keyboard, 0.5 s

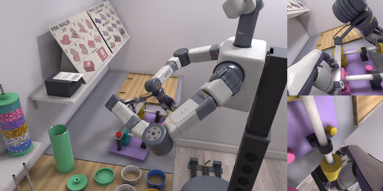R 178 786 1122, 52 63 -57, 28 50 82, 72, tips 15 3 125, 24 90 125, 6 90 125, -10 40 66, -21 39 60. L -48 744 1073, 34 92 18, 0 19 -98, 39, tips 21 -17 124, 23 -65 124, 6 -78 123, -10 -41 63, -21 -40 56. Base. Camera 861, 1 50 87, 100 -1 0

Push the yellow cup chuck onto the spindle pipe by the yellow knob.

R> d6 r24 w15 x1 L> r23 w1 i1 x17 thumb -1 1 1 index 0 -3 1 middle 0 0 2 ring 0 -1 -4 little -1 0 -3
